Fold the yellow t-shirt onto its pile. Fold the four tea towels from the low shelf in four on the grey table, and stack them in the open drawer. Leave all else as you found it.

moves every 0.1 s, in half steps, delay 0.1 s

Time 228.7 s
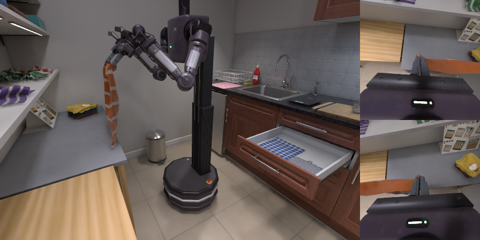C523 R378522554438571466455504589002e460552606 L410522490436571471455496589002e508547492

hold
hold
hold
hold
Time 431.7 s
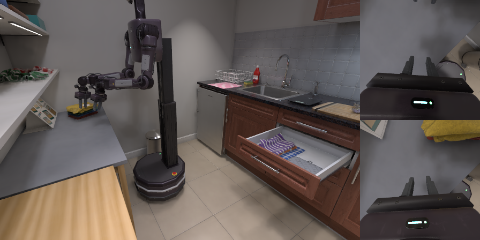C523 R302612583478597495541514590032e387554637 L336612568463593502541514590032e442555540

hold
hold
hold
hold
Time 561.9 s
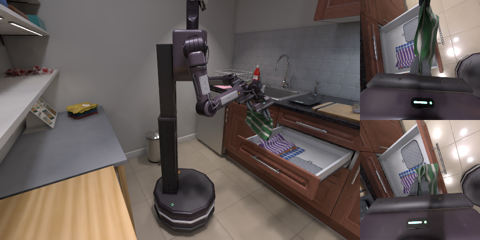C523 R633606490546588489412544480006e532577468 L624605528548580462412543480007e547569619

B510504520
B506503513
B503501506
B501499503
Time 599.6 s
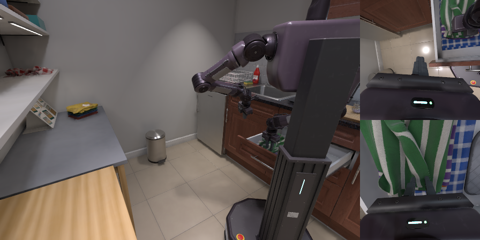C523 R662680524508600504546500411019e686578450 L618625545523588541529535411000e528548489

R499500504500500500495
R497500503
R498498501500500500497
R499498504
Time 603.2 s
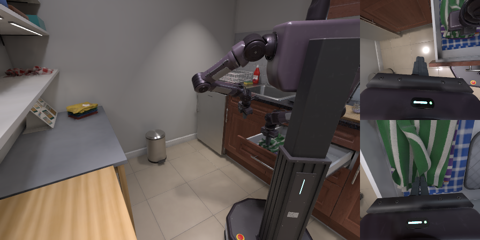C523 R660672528508600504546500411002e686578451 L617625545523588541529535411000e528548489

hold
hold
hold
Re516500504
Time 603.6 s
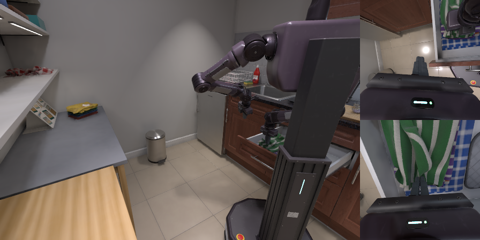C523 R660671529508600504546500411002e686578452 L618625545523588541529535411000e528548489

Re527502507
Re527502507
Re523500508
R500496500
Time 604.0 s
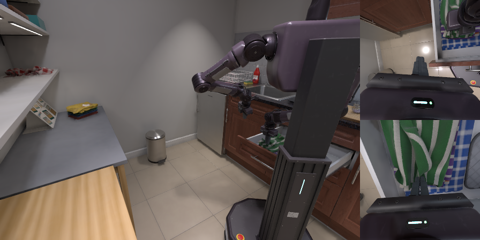C523 R660671529508600504546500411002e691579453 L618625545523588541529535411000e528548489

R499494504
R494490507498500500500
R494486509495500497500
R495486511495500497500
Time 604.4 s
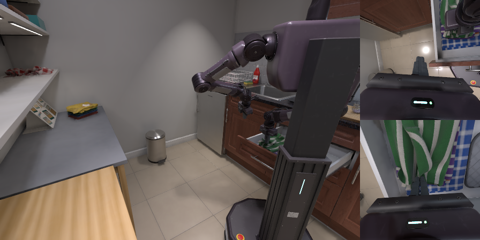C523 R659670530509600503546498411002e692579454 L617625545523588541529535411000e528548489

R495490513494500499500
R493496511494500499500
R493496513495500497500
R493498513493500496500
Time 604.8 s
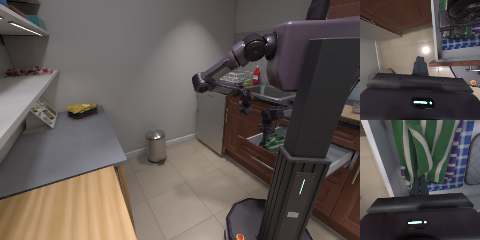C523 R657668533511599498546493411002e690578459 L617625545523588541529535411000e528548489

R490498514491500496500e485490542
R491498510493500496500e491490537
R494498507496500499500
R498498501498500500500
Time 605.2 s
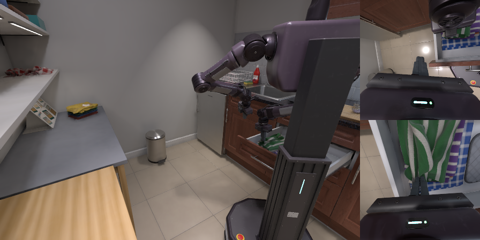C523 R655668536514599492546487412002e687576467 L617625545523588541529534411000e528548489

hold
hold
hold
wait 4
R500504498502500500500
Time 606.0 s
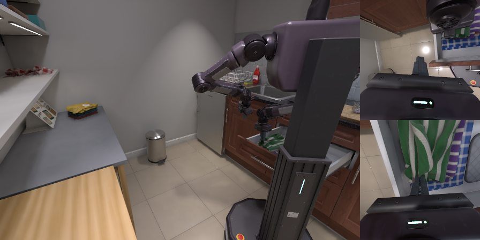C523 R655668536514599492546486412002e686575468 L617625545523588541529535411000e528548489

R500510498503500503500
R502512499503500503500
R502512499504500501510
R500506502506500501506
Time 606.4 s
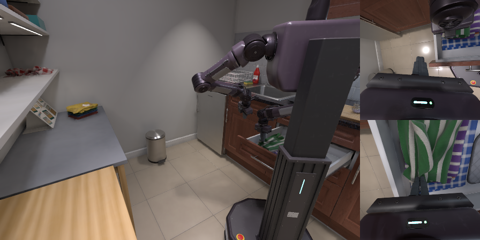C523 R655670536513599494546489412002e686576468 L617625545523588541529535411000e528548489

R497498503505500503510
R499496504
R499498504504500501512
R499496506506500501500
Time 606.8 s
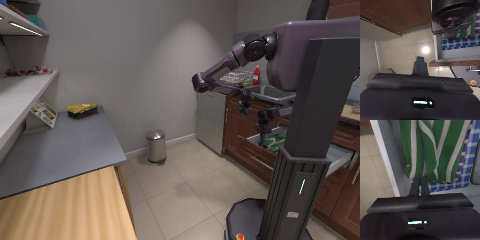C523 R655671538511599497546492412012e686576467 L618625545523588541529535411000e528548489

R499494504503500503500
R500488502
R500480498502500500500
R501472494504500501500
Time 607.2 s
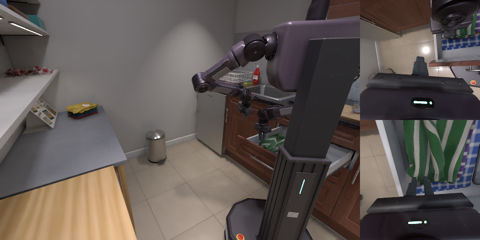C523 R654669539510599499546495411018e687576466 L617625545523588541529535411000e528548489

R504466493503500503496
R510466484503500503500
R517472475504500501493
R522484469504500501500
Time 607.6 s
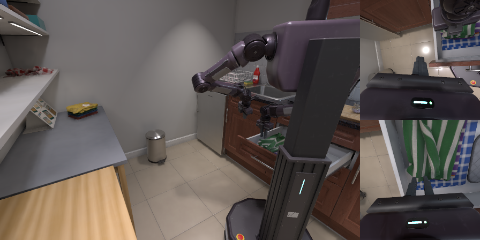C523 R655662536508600502546498411018e690578460 L618625545523588541529535411000e528548489

R523492467505500503490
R523500467505500503500
R522508469504500501500
R517510473504500501500
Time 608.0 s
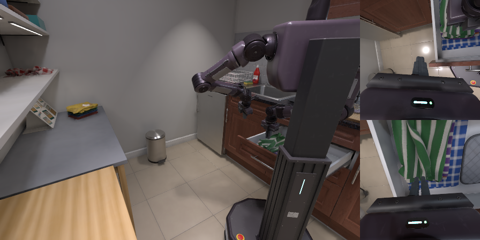C523 R660661529507600506546502411005e696579451 L618625545523588541529535411000e528548489

R511508482
R507506489
hold
hold
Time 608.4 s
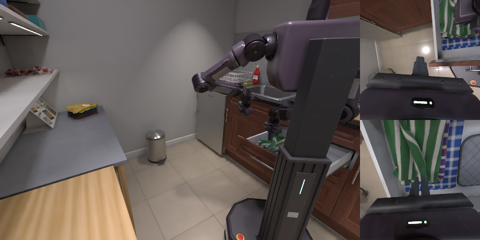C523 R662662526506600507546503411005e699579446 L617625545523588541529535411000e528548489

hold
hold
R502502499504500501504
R505506497505500503510
R506510493507500504500
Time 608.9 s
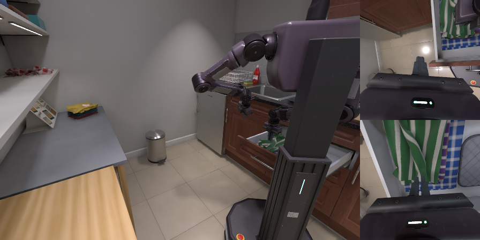C523 R662663526506599509546505411005e699579446 L617625545523588541529535411000e528548489

R508512494509500504518
R509514496511500505500
R507514496511500507507
R507514496511500507500
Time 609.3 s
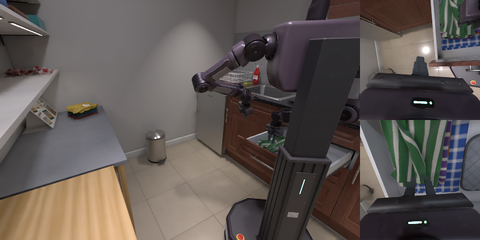C523 R664666525502599516546513412030e700579442 L618625545523588541529535411000e528548489

R508514494511500505508
R508514494511500505500
R506514493511500505500
R505516497507500504500
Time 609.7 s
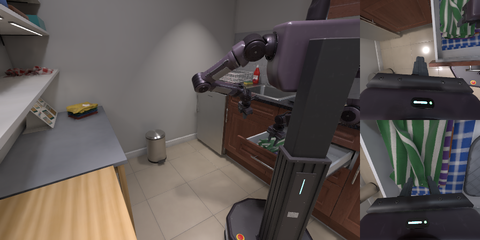C523 R665670524498597523545522413038e701578437 L618625545523588541529535411000e528548489

R502520499
R500520500
R500520500
R500518500
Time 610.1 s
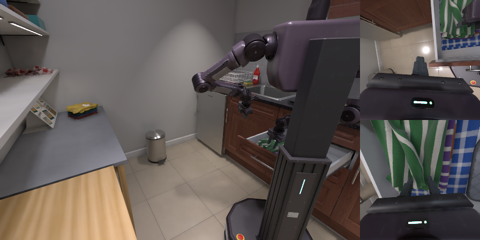C523 R666674524497597525545524414038e701578437 L618625545523588541529535411000e528548489

R500514500500500500495
R500508502
R499504504500500500490
R499502504
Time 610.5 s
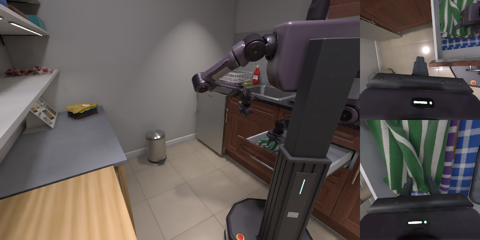C523 R665677525497597525545524414038e699579439 L618625545523588541529535411000e528548489

R499500504500500500490
R497498503500500500494
R497498503500500500490
R499498504
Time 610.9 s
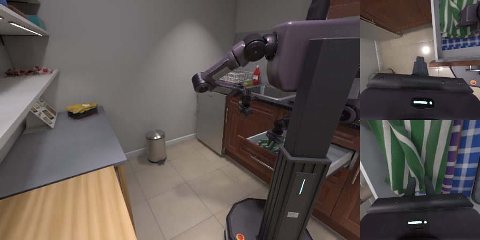C523 R665677526497597525545524414018e699579441 L618625545523588541529535411000e528548489

R499498504
hold
hold
hold
R500500500502500500495
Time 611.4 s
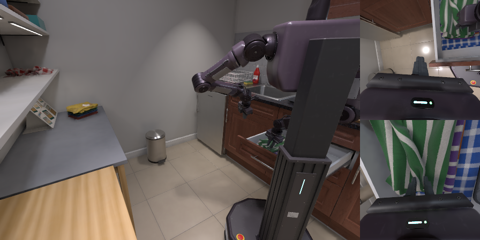C523 R664677527497597525545524414018e698579442 L618625545523588541529535411000e528548489

R500500502502500500491
R497498503
R497498503500500500491
R499498504500500500497
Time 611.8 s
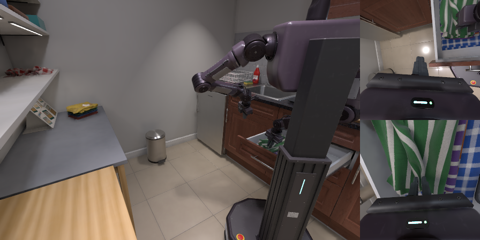C523 R664677528497597526545524414009e698579442 L618625545523588541529535411000e528548489

hold
R500500502
R500500502
hold
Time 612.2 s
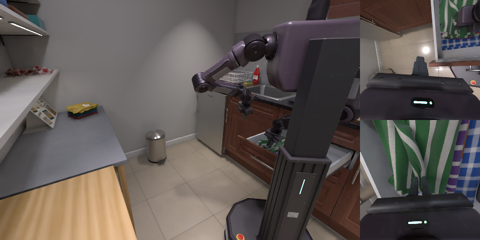C523 R663677529497597526545524414007e697579443 L618625545523588541529535411000e528548489

hold
R500494498498500500500
R502490499496500499500
R502486500495500497500
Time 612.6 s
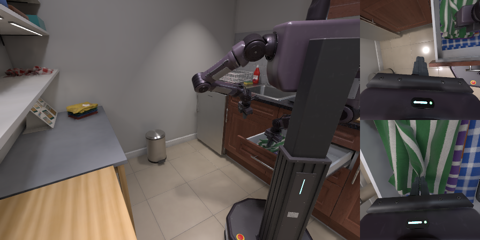C523 R663676529497597525545523414003e697579443 L618625545523588541529535411000e528548489

R500482498493500496500
R500482498491500496500
R500486498491500496500
R500488500491500496500
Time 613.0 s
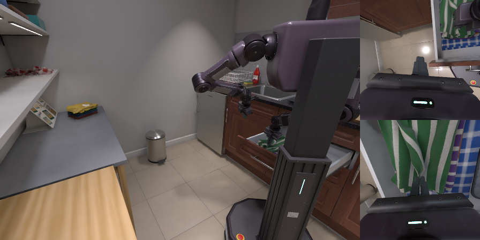C523 R663673529500598519545517412003e697579444 L618625545523588541529535411000e528548489

R500488500489500495500
R500490502489500495500
R498492501491500496500
R500492502491500494500
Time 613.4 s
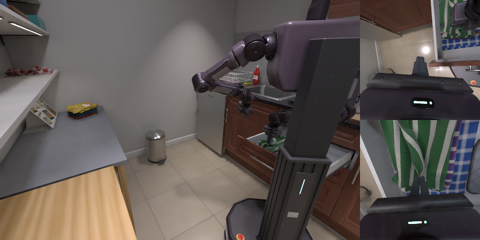C523 R663671529504599511546508412003e696579448 L618625545523588541529535411000e528548489

R500492500489500493500
R500494502491500496500
R498496501492500498500
R500498502495500497500
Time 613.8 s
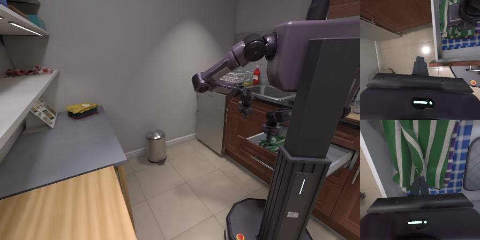C523 R662670530508600504546500411003e694579453 L617625545523588541529535411000e528548489

R500498502495500497500
hold
R502498499
hold
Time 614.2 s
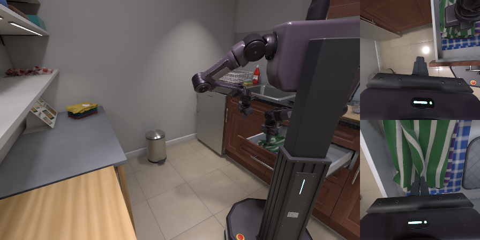C523 R662670531510600501546496411003e693579456 L617625545523588541529535411000e528548489

hold
hold
Re511500507
Re522498512
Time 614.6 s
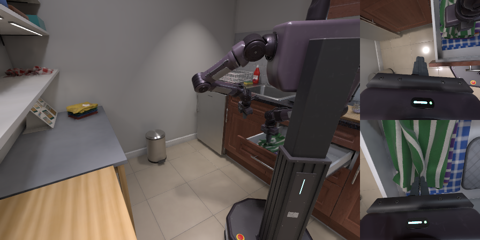C523 R662669531510600501546496411003e693579455 L618625545523588541529535411000e528548489

Re527496517
R500500498e526496519
Re525496523
Re523494524
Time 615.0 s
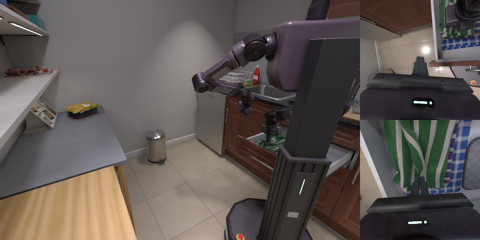C523 R662670531510600501546496411003e699578459 L618625545523588541529535411000e528548489

Re522490528
Re521490532
Re517490531
R500496498
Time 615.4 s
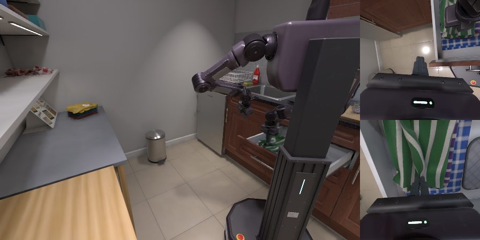C523 R662670531510599501546496411003e704576465 L617625545523588541529535411000e528548489

R500490500496500499500
R500486500494500499500
R500484502492500498500
R497486503491500496500
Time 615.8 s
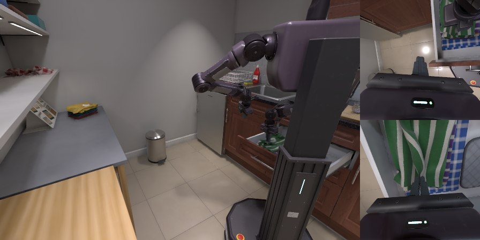C523 R662668531511599498546493412003e704576467 L618625545523588541529535411000e528548489

R496486507491500494500
R498488508491500496500
R498492508491500496500
R496494509491500496500
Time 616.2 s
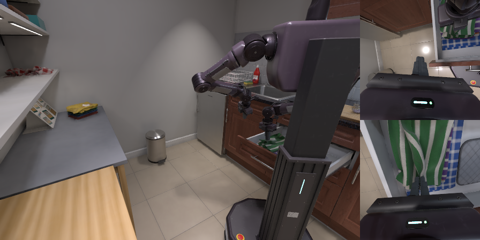C523 R661665533515598491546485412003e699575470 L617625545523588541529535411000e528548489

R495496513491500496500
R493496513491500496500
R493498513493500496500
R492502515495500497500
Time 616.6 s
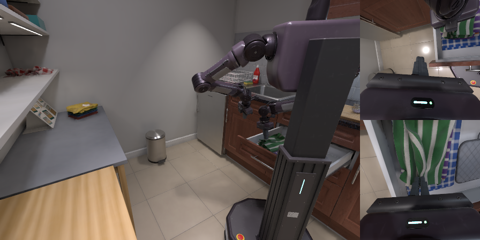C523 R660664536518597484545477414003e693573477 L617625545523588541529535411000e528548489

R495506513497500497500
R495510511496500499500
R496512507
R497510505500500500500
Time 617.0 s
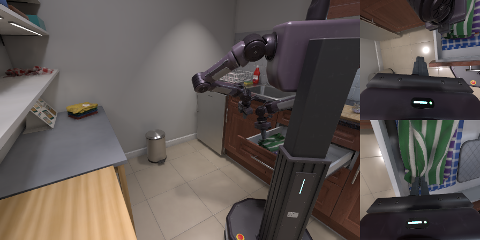C523 R658667539520596480544473415003e687569484 L617625545523588541529535411000e528548489

R500506502500500498500
hold
R502498499500500500500
R502498499
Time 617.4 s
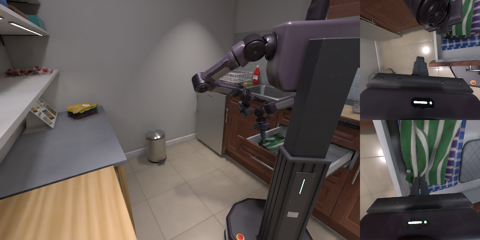C523 R658668540521596480544473415003e685567487 L617625545523588541529535411000e528548489

hold
hold
R500504500505500503500
R497510503511500505500
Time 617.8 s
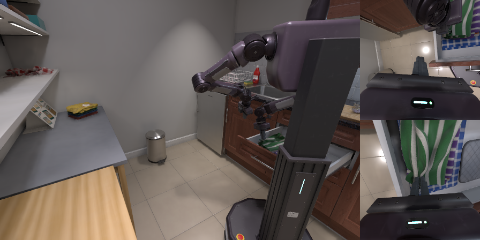C523 R658668540520596480544473415003e685567487 L618625545523588541529535411000e528548489

R499512504515500508500
R499512504516500508505
R499510504516500508500
R497504505515500508510e524508487
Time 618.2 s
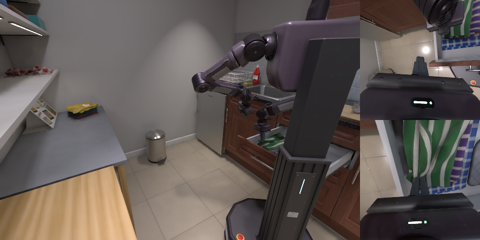C523 R657671541515598491546485412003e689570483 L618625545523588541529535411000e528548489

R497502505515500508500
R497502505513500507500
R499502506513500507500
R499498506513500505500
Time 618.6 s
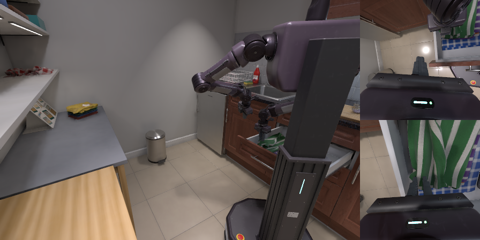C523 R656672543509600501546497411013e694572479 L618625545523588541529535411000e528548489

R499498504511500505500
R500496502507500504500
R500492502505500503500
R500490500
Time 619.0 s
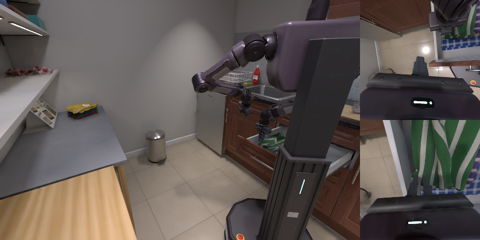C523 R655672544506599508546505411013e698573477 L618625545523588541529535411000e528548489

R500484500502500500500
R500478500502500500500
R500476498
R500476498501500502500
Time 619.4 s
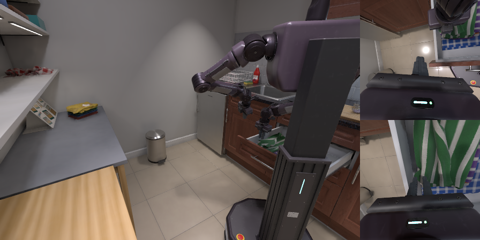C523 R655668545505599510546507411013e700574475 L617625545523588541529535411000e528548489

R502474500504500501500
R502476499
R501476496502500500500
R501476496501500502500
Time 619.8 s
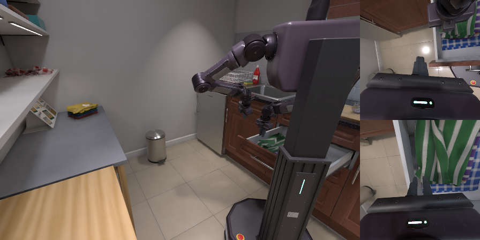C523 R655663545504599512546508412013e702574472 L618625545523588541529535411000e528548489

R503476497
R503478497502500500500
R503482497e506498500
R500488498
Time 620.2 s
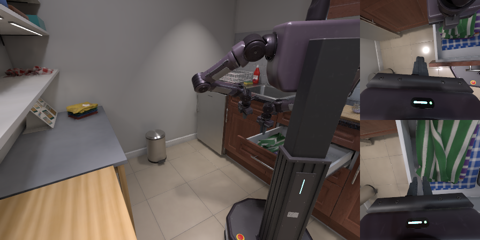C523 R655658544503599513546510412013e704575470 L617625545523588541529535411000e528548489

R500492500
hold
hold
hold
R505498497
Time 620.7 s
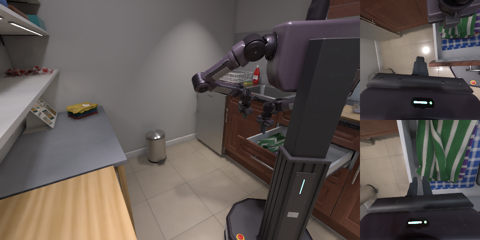C523 R655657544504599513546510412013e704575470 L617625545523588541529535411000e528548489

R511496497
R516496496502500500500
R520494495502500500503 L503500497498498500510
R524492494 L510500492498496500508
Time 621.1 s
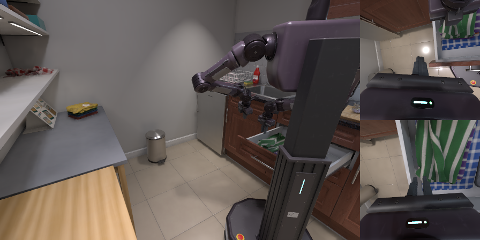C523 R658656544503599514546511412013e706575469 L617625545523588541529534411000e528548489

R528492495502500500506 L516502485498496500513
R533492492 L527504476496496499500
R535492490502500500500 L539504469496496501519
R539492491 L549506463498494501500
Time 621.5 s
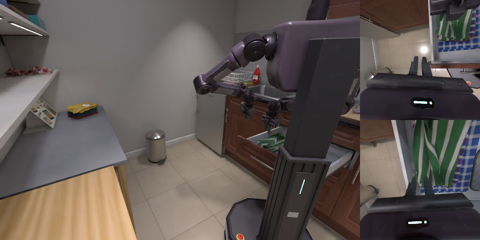C523 R664654543503599515546512412019e710575465 L622626541522589540532532411006e531551489

R539492491502500500504 L553510460498494500519
R538494489 L553512460496494499500
R535496490502500500500e525494490 L551510461496494499505
R537496491 L548512465496494499500
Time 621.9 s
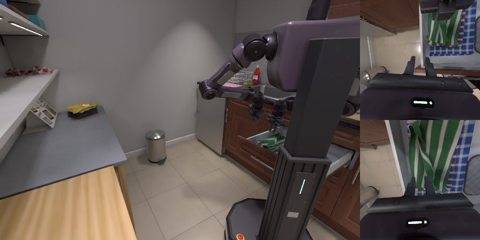C523 R672653541503599516546513412023e714575460 L634628533520590538536529411030e538558489

R538498489502500499505 L545514470496496501503
R536500488 L542514473498496501500
R538500487502500500503 L539516477498496500500
R536500487504500501500 L536520478
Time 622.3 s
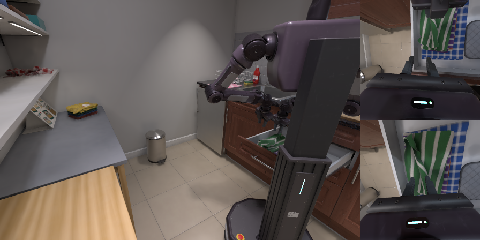C523 R681653539503598518546514412031e720574457 L644632527519591537539527412033e547564489

R536502487 L536522478498498500504
R538502487502500500500 L536524480498498500500
R536502487502500500505 L536528480498498500503
R536502487502502500500 L535532482498498500500
